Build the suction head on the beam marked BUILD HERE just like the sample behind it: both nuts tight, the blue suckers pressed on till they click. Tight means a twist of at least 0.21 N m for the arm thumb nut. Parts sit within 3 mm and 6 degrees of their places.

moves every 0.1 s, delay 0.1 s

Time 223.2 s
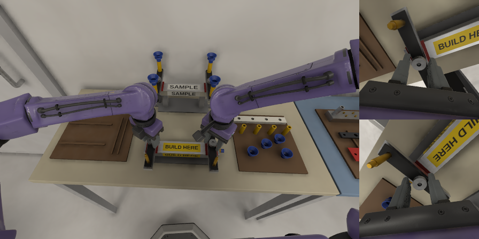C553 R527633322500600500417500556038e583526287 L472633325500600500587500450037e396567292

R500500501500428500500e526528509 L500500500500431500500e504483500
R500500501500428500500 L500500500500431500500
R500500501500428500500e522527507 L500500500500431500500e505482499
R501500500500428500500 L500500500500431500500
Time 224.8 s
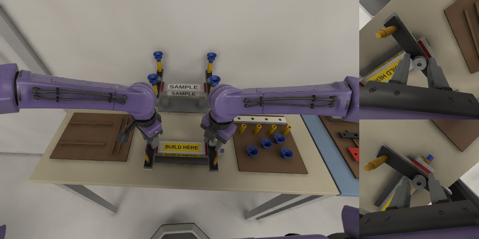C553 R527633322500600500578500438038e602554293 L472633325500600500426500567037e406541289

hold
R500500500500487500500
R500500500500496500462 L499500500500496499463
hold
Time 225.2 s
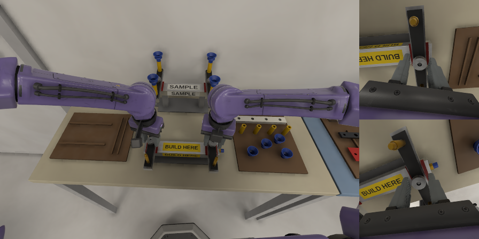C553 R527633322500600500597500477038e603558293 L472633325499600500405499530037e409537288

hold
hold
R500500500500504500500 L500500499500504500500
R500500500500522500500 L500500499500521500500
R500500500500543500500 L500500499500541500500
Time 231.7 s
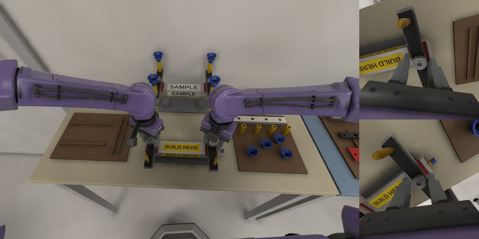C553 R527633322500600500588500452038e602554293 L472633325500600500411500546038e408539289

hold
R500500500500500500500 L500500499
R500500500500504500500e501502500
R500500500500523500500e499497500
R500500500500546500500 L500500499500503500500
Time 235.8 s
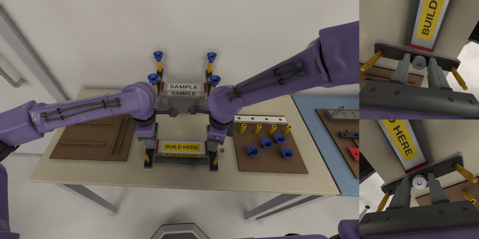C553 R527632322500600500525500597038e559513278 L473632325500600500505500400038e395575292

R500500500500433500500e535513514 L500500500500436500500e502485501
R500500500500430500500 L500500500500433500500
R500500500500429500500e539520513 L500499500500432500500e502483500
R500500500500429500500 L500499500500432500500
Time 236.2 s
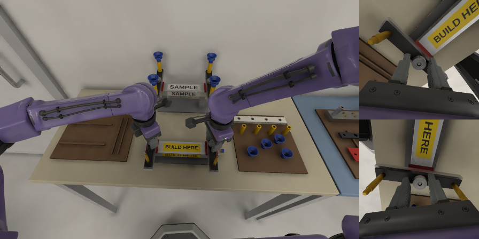C553 R527633322500600500462500592038e569517282 L472633325500600500562500422038e395571292

R500500500500430500500e536523512 L500500500500432500500
R500500500500430500500 L500500500499432500500
R500500501500430500500e533526511 L500500500499432500500e504482501
R500500501500429500500 L500499500500432500500
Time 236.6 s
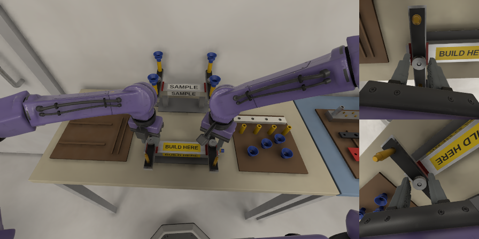C553 R527633322500600500409500541038e580523286 L472633325500600500598500482038e396564292

R500499500500429500500 L500500500500432500500e506482500
R501499500500429500500e526526508 L500499500500432500500
R501499500500429500500 L500500500500432500500
R500500500500429500500e522527507 L500500500500432500500e507481499
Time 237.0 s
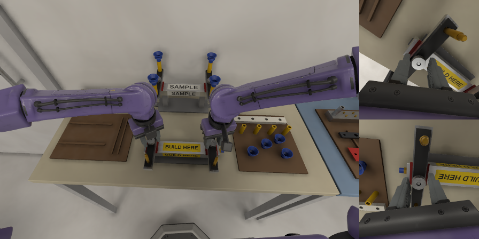C553 R527633322500600500405500468038e588531289 L473633325500600500586500552038e398559291

R500500500500429500500 L500500500500432500500
R500500500500429500500 L500500499499432500500e507481498
R500500500500429500500 L500499499499431500500
R500500500500429500500e515524504 L500499499499431500500e510479498
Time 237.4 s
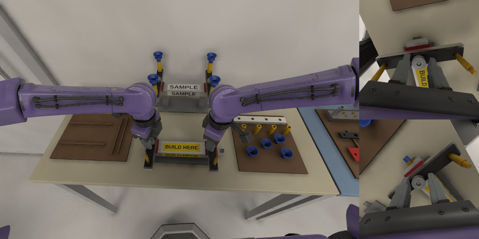C553 R527633322500600500453500412038e595539291 L473633325500600500530500595038e400553291

R500500500500429500500 L500499500500431500500
R500500500500429500500 L500500500500432500500e511479497
R500500500500433500500 L500500500500436500500
R500500500500450500500 L499500500500452500500
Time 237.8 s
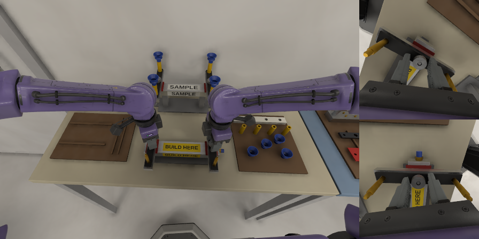C553 R527633322500600500526500404038e599546292 L473633325500600500459500591038e403546290

R500500500e505511501
hold
R500500500500496500462 L500500500500496500462
hold
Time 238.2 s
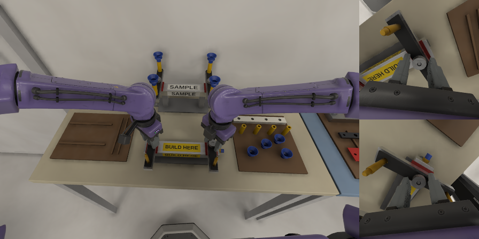C553 R527633322500600500564500423038e600550292 L472633325500600500426500567038e405542289

hold
hold
R500500499500504500500 L500500500500504500500
R500500499500522500500 L500500500500521500500e495509502
R500500499500544500500 L500500500500541500500
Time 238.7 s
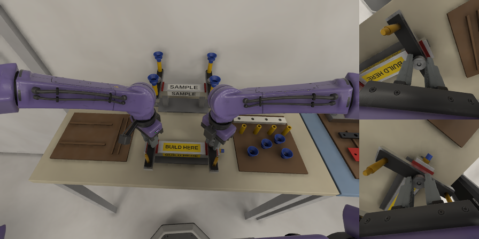C553 R527633322500600500564500423025e601550292 L472633325500600500426500567027e406542289

R500500499500562500500e492482497 L500500500500557500500e488522504
R500500499500572500500 L501500500500565500500
R500500499500575500500 L501500500500568500500e488525504
R500500499500576500500e487476496 L501500500500569500500
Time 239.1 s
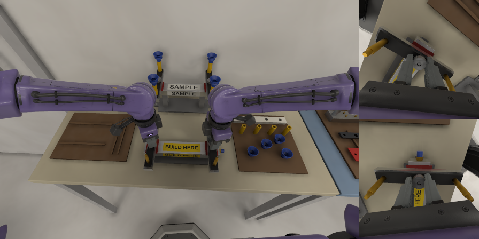C553 R527633322500600500508500400025e598545292 L472633324500600500474500597027e403546290

R500500499500576500500 L501499500500570500500
R500500499500576500500e483475494 L501499500500570500500e490523503
R500500499500576500500 L501499500500570500500
R500500498500577500500e479473493 L501499500500570500500
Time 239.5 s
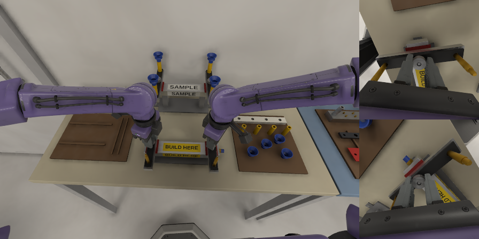C553 R527633322500600500434500425025e594538290 L472633325500600500546500589027e399553291

R500500498500577500500 L501499500500569500500
R500500498500577500500e474473491 L501499500500569500500e494521501
R500500498500576500500 L501499499500570500500
R500500498500576500500e469474489 L501499499500570500500e495522501
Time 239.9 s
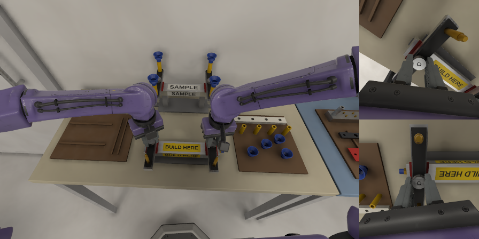C553 R527633322500600500400500496025e587529288 L472633325500600500594500535027e397559291

R500500498500576500500 L500499499500570500500
R500500498500577500500e464475488 L500499499500570500500e496521501
R499499498500577500500 L500499499500570500500
R499499498500575500500e462479487 L500499499500569500500
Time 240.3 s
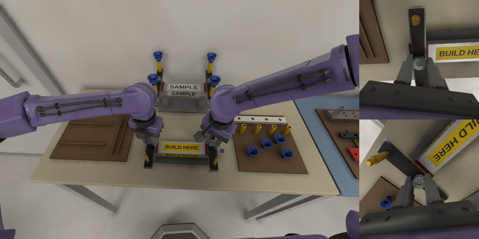C553 R527633322500600500427500569025e577521284 L472633324500600500593500463027e396566291

R499499498500566500500 L500499499500561500500
R499499499500553500500 L500499500500550500500
R499499499500535500500 L500499500500533500500e499511500
hold
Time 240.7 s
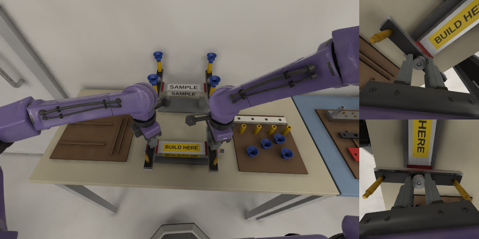C553 R527633322500600500485500599025e567516281 L472633324500600500554500416027e395571292

R499499499500509500500
hold
hold
hold
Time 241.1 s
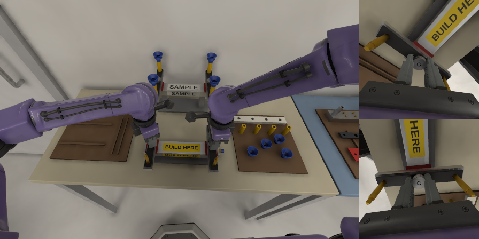C553 R527633322500600500496500600025e564515280 L472633325500600500545500411026e395573292

L500499499500500500514
L500499499500500500512
hold
hold
L499500499500492500500
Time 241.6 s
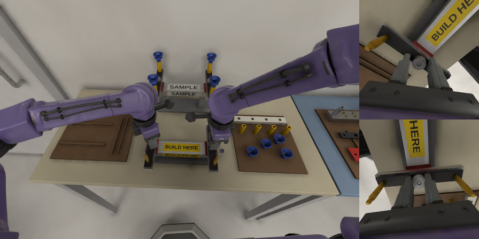C553 R527633322500600500496500600025e564515280 L472633325500600500545500411038e395573292

L499500500500478500500
L499500500500464500500
L500500500500455500500e501487500
L500500499500459500500
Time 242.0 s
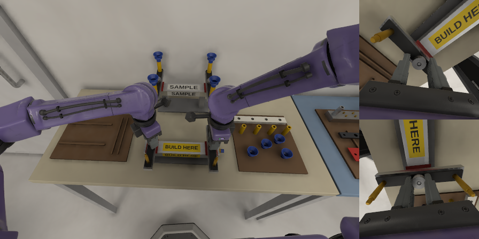C553 R527633322500600500496500600025e564515280 L472633325500600500564500423038e395571292

R499499499500501500500 L500500499500472500500
hold
hold
L499500500500499500462
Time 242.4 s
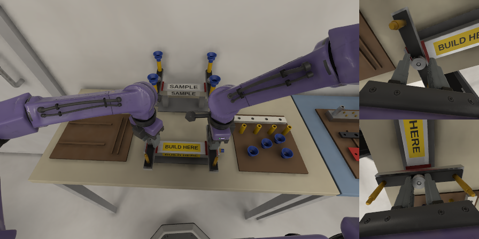C553 R527632322500600500496500600025e564515280 L472632325500600500584500446038e396568292

hold
hold
L500499499
L500499499500512500500
L500499499500532500500e498512500
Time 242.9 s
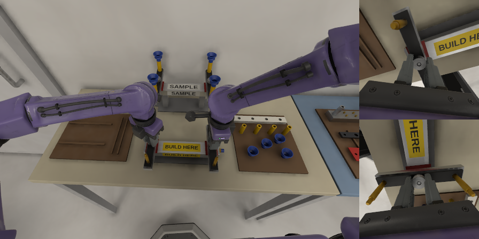C553 R527632322500600500497500600025e564515280 L472633325500600500584500446026e396567292

L500499499500552500500
L500499499500566499500
L500499499500566499500e498517499
L500499499500558499500
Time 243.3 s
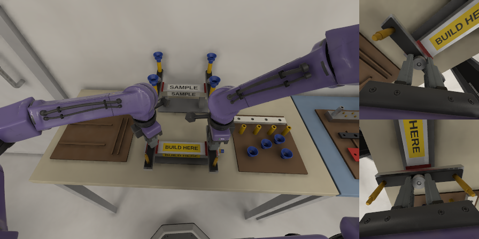C553 R527633322500600500497500600025e564515280 L472633324500600500556500417026e395572292

L500499499500543500500
L500499500500527500500
hold
hold
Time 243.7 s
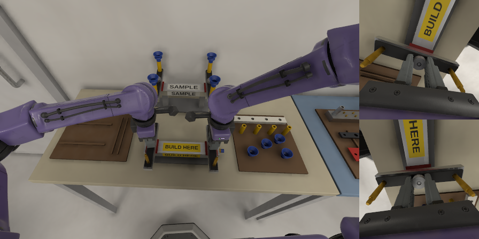C553 R527633322500600500497500600025e564515280 L472633324500600500508500400027e395575292

hold
hold
hold
R499499499500500500515 L499499500500501500515
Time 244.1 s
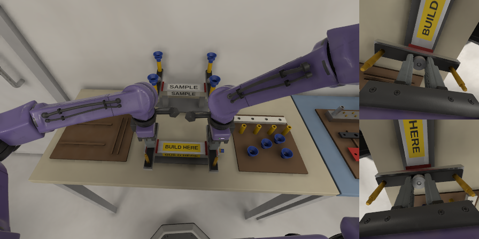C553 R527633322500600500497500600025e564515280 L473633325500600500504500400027e395575292

R499499499500500500513 L499499500500501500511
hold
hold
hold
hold
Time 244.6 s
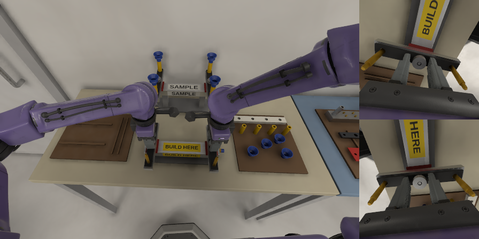C553 R527633322500600500497500600038e564515280 L472633325500600500503500400038e395575292

hold
L500500499
R500497500 L500497499
R500491500 L500490499
R501486500 L497482500500499500500e497494499
R503482501500499500500 L491474500500497500500
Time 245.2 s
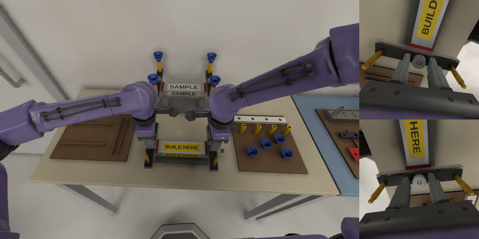C553 R527631322500600500497500600038e564514280 L472631324500600500503500400038e395574292

R505485503500496500500 L480473499500493500500
R508490505500492500500 L466479498500486500500
R511496508500487500503e519506504 L454486498500480500500
R515500511500482500500 L446491498500476500500
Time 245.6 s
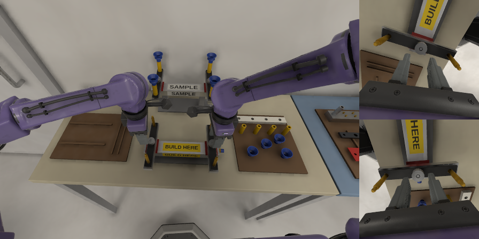C553 R529627323500600500492500600038e567513277 L466624324500600500512500401038e391571289

R518503513500478500495 L442493498500475500500
R520504514500476500500 L441494497500474500500
R521505514500475500497 L440494497499473500500e468501459
R522505514500475500500 L440495496499473500500
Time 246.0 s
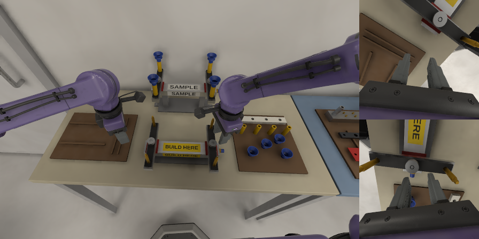C553 R534628327499600500470500595036e574516279 L449622324501600501537500407038e380569278

R521505514500475499500 L439495497499473501500
R521504515500475499500e525516506 L439495497500473501500
R521504514500474500500 L441495497500474501500
R522504515500474500503 L444495497500475501500
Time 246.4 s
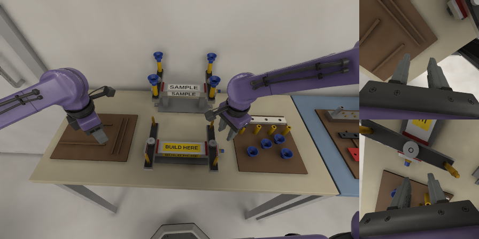C553 R541630331500600500446500584036e582520282 L430620323501600500562500422038e372569265

R522504514500474500497 L452495497499479501500
R522505515500475500500 L463496498499484500500
R521505515500475500500 L476498499500489500500
R521505514500475500500e521518503 L487499499
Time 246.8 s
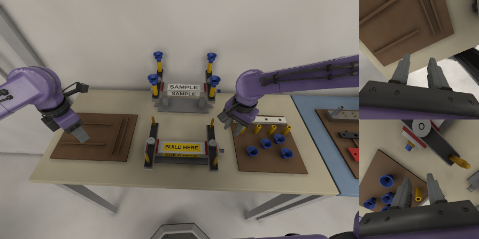C553 R547631336500600499425500566033e589526283 L416619322501600500578500437038e367570255

R521504515501475500500e521518502
R522504514501475500500e520518501
R522504515501475500503e518518501 L500500500
R521505514500475499500e516518502
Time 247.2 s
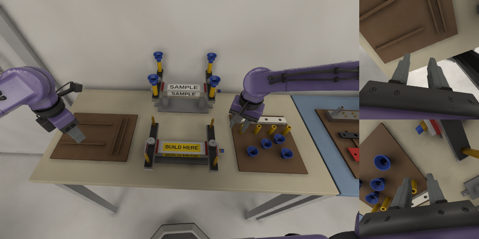C553 R554632340499600500410500544033e596531284 L414619322500600500580500440038e366570253

R521504514500475499500
R520504514500476500495
R518503512500478500500
R515504510500482500500
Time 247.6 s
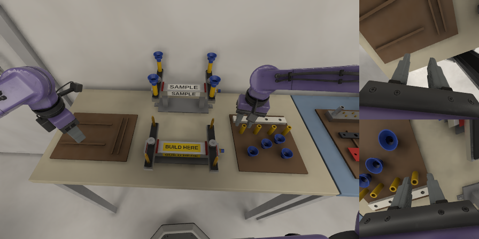C553 R560633344500600500402500519031e601536284 L414619322500600500580500440038e367570253

R510505507500488500500
R506507504500493500500
R503507502
hold
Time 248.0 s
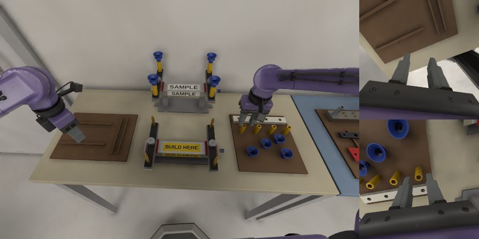C553 R563635347500600499400500505031e603539285 L414619322500600500580500440038e366570253

R501503500
hold
R500501500
hold
hold
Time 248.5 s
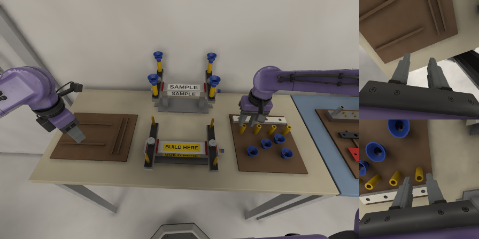C553 R564636347500600500400500505031e603540285 L414619322500600500580500440038e366570253

R500505500
R500510500
R500520500
R500527500e498512509
R500528500501500500500e498513510
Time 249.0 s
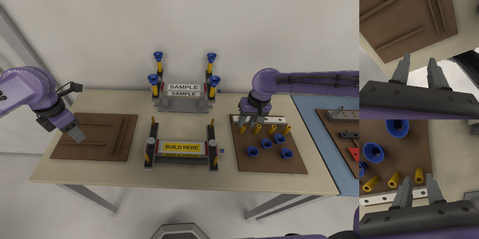C553 R564639347500600500400500505031e602541286 L414619322500600500580500440038e366570253

R500524500e499512508
R500515500
hold
hold
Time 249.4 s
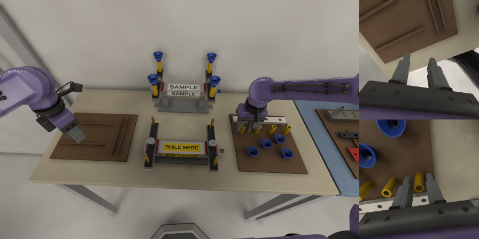C553 R563646347500600500400500505031e602544289 L414619322500600500580500440038e366570253

hold
hold
R500500500500500500469
hold
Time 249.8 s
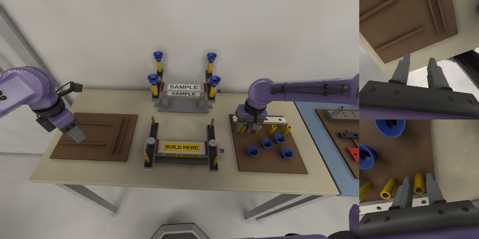C553 R564647347500600500400500505030e602545289 L414619322500600500580500440038e366570253

hold
hold
R500497500
R500491500
R500478500
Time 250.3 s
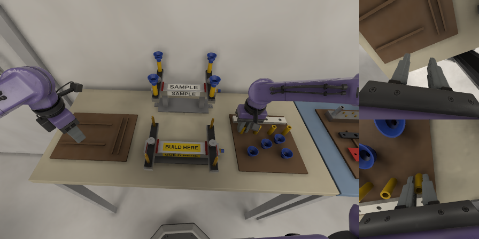C553 R563647347500600500400500505017e602545289 L414619322500600500580500440038e366570253

R500462500
R498446499e505480482
R496435499e503477480
R488432499e498475483
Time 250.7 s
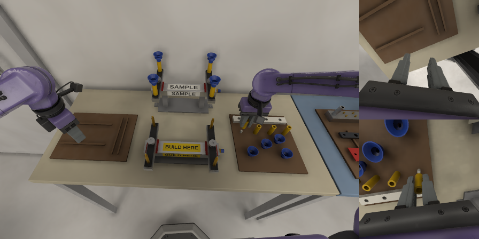C553 R563635347500600501400500505017e603541285 L414619322500600500580500440038e366570253

R477433499e488473489
R461443499e478474498
R446456499e468476506
R435472499e460481514 L499500500
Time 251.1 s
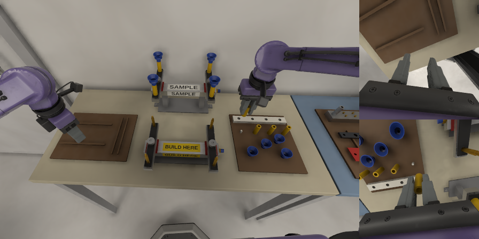C553 R556616347500600501400500505017e601533281 L414619322500600500580500440038e366570253

R429485499e454486519
R426494499e451491522
R424500499e449495522
R423502499e447498522
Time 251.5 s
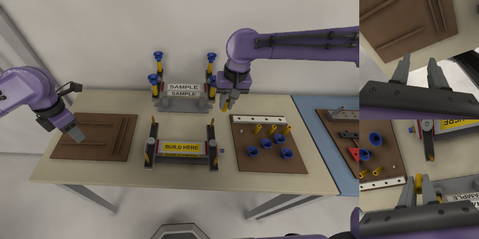C553 R535610347501600500400501505017e588527286 L414619322500600500580500440038e367570253

R423503499e445501520
R423503499e444504518
R424503499e443508516
R424503499e442511514
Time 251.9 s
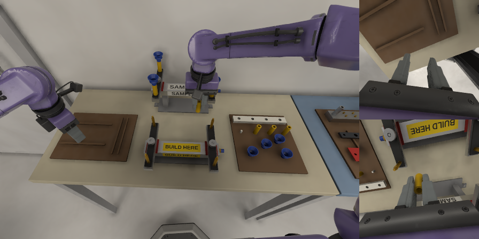C553 R512611347501600500400501505017e571527292 L414619322500600500580500440038e367570253

R424502499e441515512
R425503499e441518509
R429503499e443520506
R439502499e451520503
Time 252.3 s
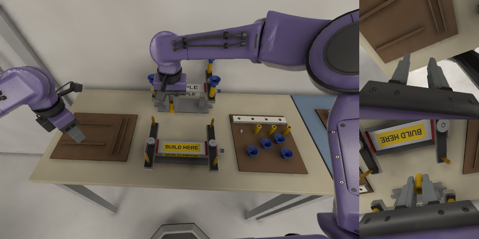C553 R489612346501600500400501505017e553531296 L414619322500600500580500440038e366570253

R454501499
R470501499
hold
hold
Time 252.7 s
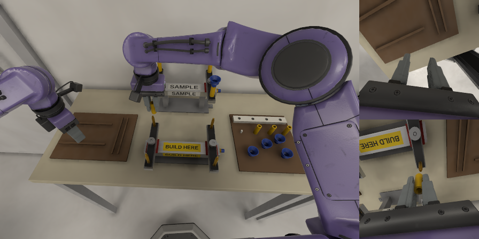C553 R474612346500600500400500505017e540536297 L414618322500600500580500440038e367570253

hold
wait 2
R500500500
R500501498
R500502496
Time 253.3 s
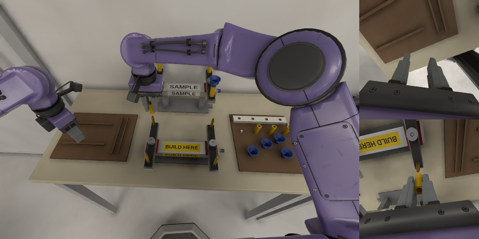C553 R473612346500600500400500505017e538537297 L414618322500600500580500440038e367570253

R500503495
R501503494
R501504494
R501504495
